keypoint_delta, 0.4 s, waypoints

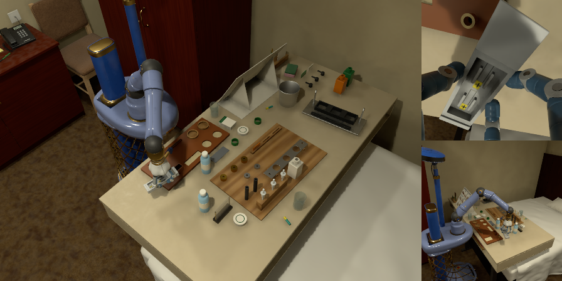R -281 1342 977, -1 100 2, 54 2 -84, 44, tips 0 -41 147, 19 14 144, -22 14 144. Base. Camera 2332, -4 74 67, 100 5 0

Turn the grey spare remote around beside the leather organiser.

R444525495527498502458501513t500517496i501488498m498490498 B500500500
